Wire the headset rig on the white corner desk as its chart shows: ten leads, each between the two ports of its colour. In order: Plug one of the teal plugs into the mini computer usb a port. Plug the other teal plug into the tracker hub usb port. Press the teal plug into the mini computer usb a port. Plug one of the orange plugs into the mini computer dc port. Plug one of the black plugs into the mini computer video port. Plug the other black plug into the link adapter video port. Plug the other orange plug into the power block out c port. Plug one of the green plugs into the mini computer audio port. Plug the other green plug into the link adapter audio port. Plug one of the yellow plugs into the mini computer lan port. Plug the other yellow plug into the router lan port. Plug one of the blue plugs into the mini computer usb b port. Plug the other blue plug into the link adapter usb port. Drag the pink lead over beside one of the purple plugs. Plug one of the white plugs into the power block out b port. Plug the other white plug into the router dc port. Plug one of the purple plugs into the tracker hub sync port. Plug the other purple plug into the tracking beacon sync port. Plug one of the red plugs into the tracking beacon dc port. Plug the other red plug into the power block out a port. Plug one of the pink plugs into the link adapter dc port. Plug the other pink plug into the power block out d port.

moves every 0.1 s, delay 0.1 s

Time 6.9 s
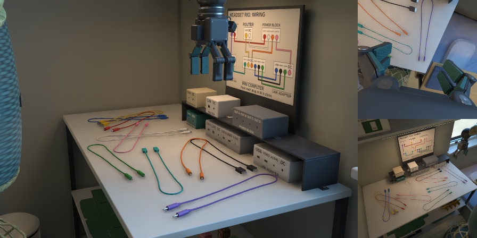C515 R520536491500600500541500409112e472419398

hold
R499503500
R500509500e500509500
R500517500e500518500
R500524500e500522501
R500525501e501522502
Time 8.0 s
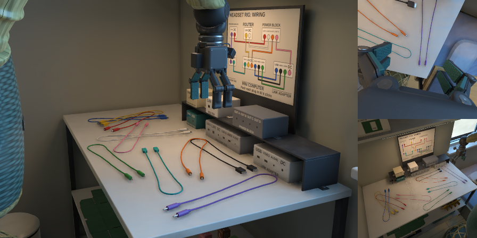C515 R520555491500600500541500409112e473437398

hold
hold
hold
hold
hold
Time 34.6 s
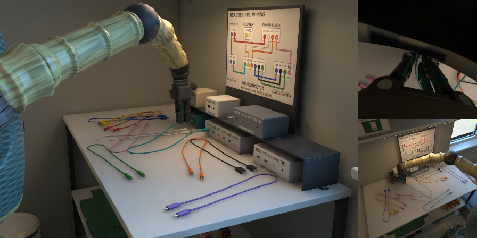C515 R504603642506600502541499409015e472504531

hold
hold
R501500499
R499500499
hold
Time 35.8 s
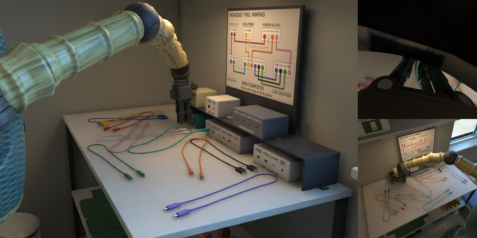C515 R504603642507600503541500409025e472503531

hold
R499495498
R496485494
R496480483
R500485468500501500503
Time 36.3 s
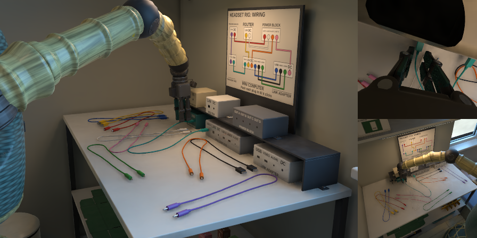C515 R503598638507600503541500409025e473496528

R504491456500501500500e515460467
R506493449500500499500e515459463
R505492448
R504492452500500500500
R504494460500500500500
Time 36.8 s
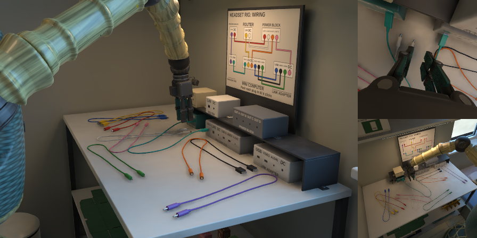C515 R505594613509599504541500409028e479474510

R504496469
R503498480
R501499492
hold
hold
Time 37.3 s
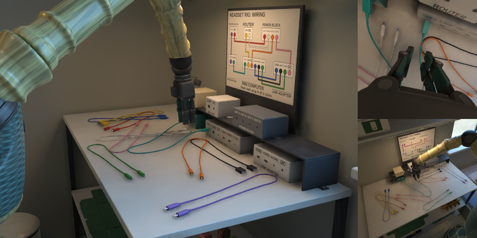C515 R507593604509600504541500409028e480469504

hold
R510506504500500499500e507510502
R520514508e511520506
R522520509
R519521509
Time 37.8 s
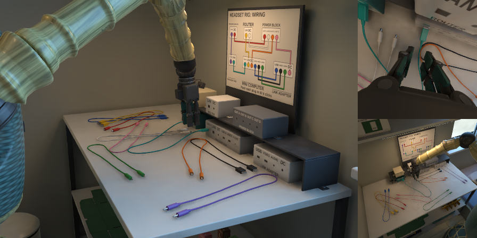C515 R513598607509599504541500409028e483476506

R513519506
R508518504
R504511502
hold
R499499499
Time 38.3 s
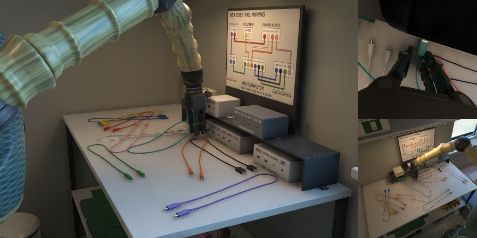C515 R518605609510599504541500409028e485482509

hold
hold
hold
R500499500500500500472
hold
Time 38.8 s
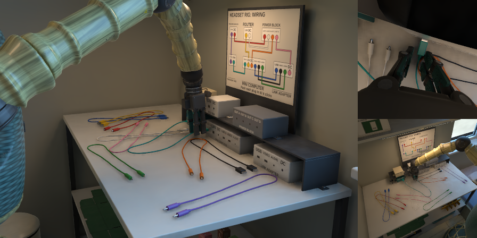C515 R517605609510599504541500409027e485482509

hold
hold
R501500501
R502500501
R504500502501500500500
R507500503
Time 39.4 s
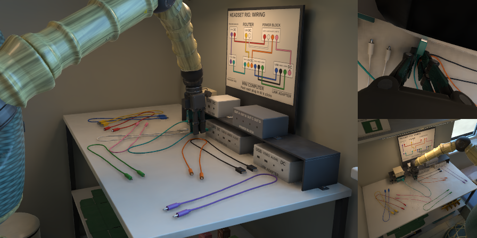C515 R517605609509599504540500408015e486482509

R507500503
hold
R505501502
hold
hold
R502500501
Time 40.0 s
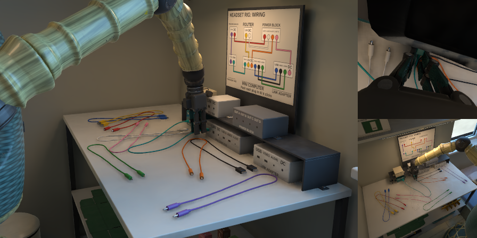C515 R518605609509600504540500409015e486483509

R499500500
hold
R499500499
R499500500
hold
R499500500500500500510
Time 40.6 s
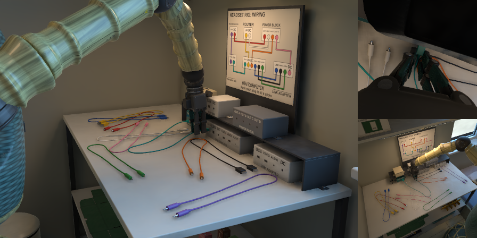C515 R518605609510599505541500409015e486482509

hold
hold
hold
R499498500
R497489499500501500500
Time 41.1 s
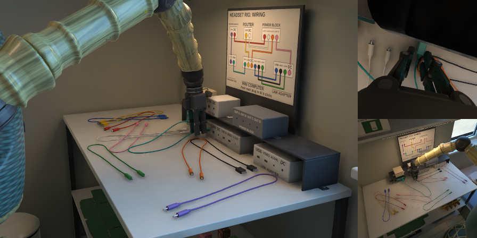C515 R518605609510599505541501409025e486482509

R495479495500504500500e496485493
R496477484500513500500e494477489
R498482472500522500540
R499489461500528500540
R499495452500532501535
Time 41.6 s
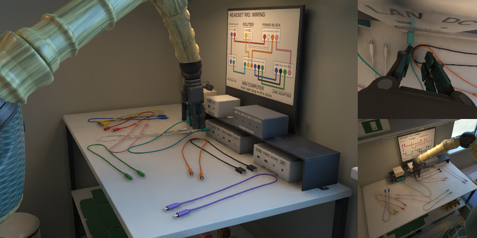C515 R516596598511599502512501401054e480469504

R499498447499533501500
R500499446499532501500e488473484
R499499448499531501500e489476484
R500499447500532501500e487477485
R500499446500532501500e486478486
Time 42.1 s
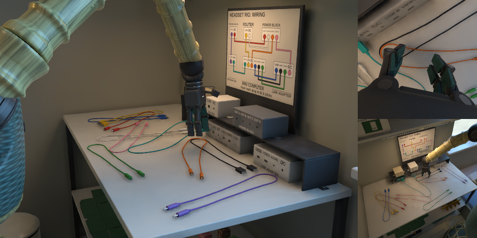C515 R516596569509600496454501411066e473454495

R499499447499531501500e487480487
R499500448499531500500e488482488
R499500448500532500500e489483488
R499500447500532501500
R499501448500531501500
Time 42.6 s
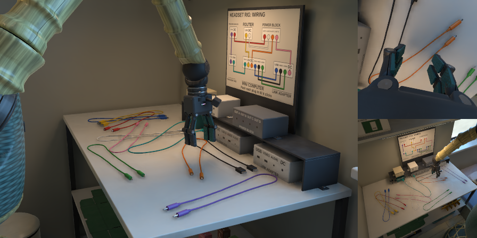C515 R516596541505600493412501453066e467444487

R499503453499530501500
R499505459499528500500
R499508471500523500500e498499498
R500510481500517500500e502502500
R500507491499509500500e502503502
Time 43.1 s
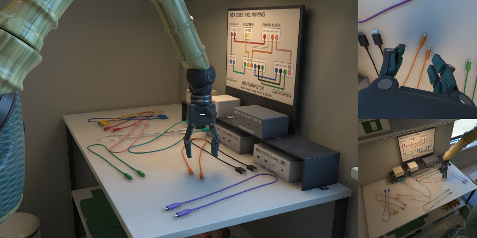C515 R516599521500600492400500498066e465441485

Re500501502
hold
R500499500500500500500
R500502500500500500460
R500511499500500500460
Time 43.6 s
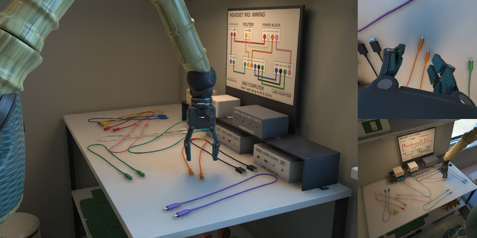C515 R516600521500600491400500500062e465441485

R499520498500501500462
R499522498
R500519499
R500513500
R500508500
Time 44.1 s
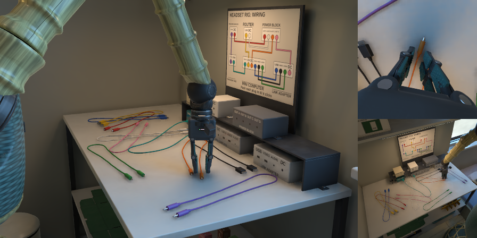C515 R516610520500600491400500501024e470447490

hold
R499501500
hold
hold
R500500500500500500476
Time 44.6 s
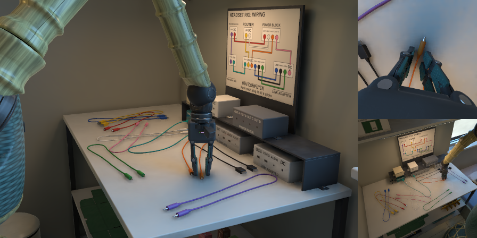C515 R516611520500600491400500501024e470448490

hold
hold
hold
R500498500
R499488500
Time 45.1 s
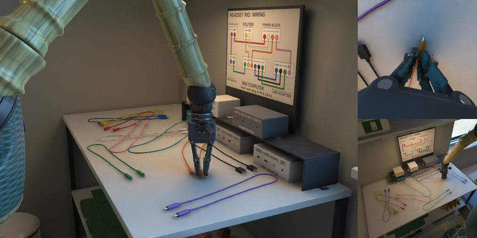C515 R516611520500600491400500501011e470448490

R499477500500499500500
R500468501500495500500
R500467505500489500500e490482481
R499477520500476500500e497490487
R498490536500465500500e505501497
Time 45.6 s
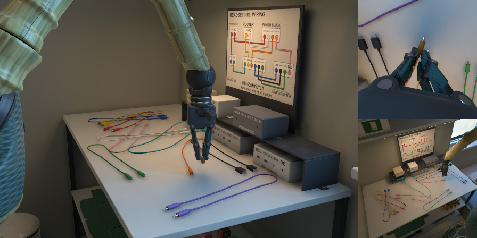C515 R516597523502600492402500482011e465440483

R498499545499460501500e511509503
R498501548500459500500e515512503
R498501547501458500500
R498501548501458500500
R497502549500459501500
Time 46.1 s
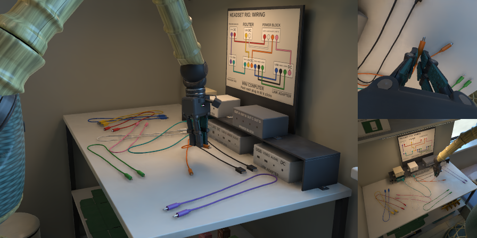C515 R515596549507600495442500418011e472446485

R497502550500459501500e522521503
R497502549501459500500e524523502
R497502548501459500500
R497503546501461501500
R499505542501465501500
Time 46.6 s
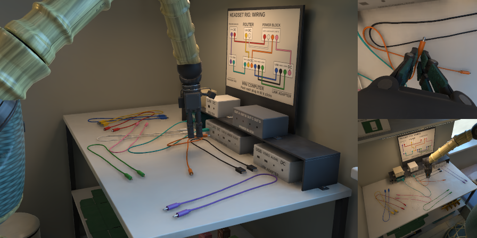C515 R513597575507600500515499401011e484460489

R503511531501475500500
R507517521501485500500
R511515514501493500500e512521507
R514509508e509515503
R509504503e505508501
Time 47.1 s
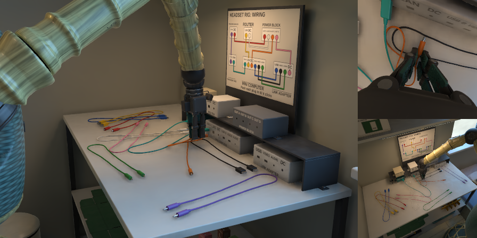C515 R517604586506600503541500409011e492472493

R502501501e501502501
Re500500501
hold
R501500500
R507499503
